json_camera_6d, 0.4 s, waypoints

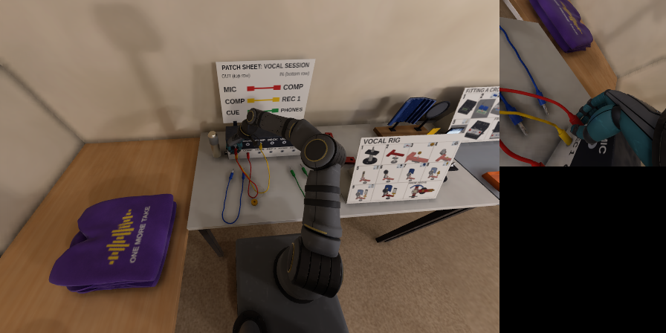R -67 -73 799, 6 49 87, -99 11 0, 10, tips 13 30 104, 18 52 105, 4 52 105. Base. Head -5 52. Camera 700, 0 -61 -79
{"arm": {"position": [-0.067, -0.073, 0.799], "rotation": [0.096, 0.865, -0.493, -0.994, 0.110, 0.001], "gripper": 0.010, "thumb": [0.013, 0.030, 0.104], "index": [0.018, 0.052, 0.105], "middle": [0.004, 0.052, 0.105]}, "base": [0.000, 0.000, 0.000], "head": [-0.085, 0.909]}

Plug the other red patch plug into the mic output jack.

{"arm": {"position": [-0.068, -0.087, 0.810], "rotation": [0.095, 0.860, -0.501, -0.994, 0.110, 0.000], "gripper": 0.000, "thumb": [0.015, 0.042, 0.099], "index": [0.018, 0.043, 0.102], "middle": [0.004, 0.048, 0.103]}, "base": [0.000, 0.000, 0.000], "head": [-0.085, 0.909]}
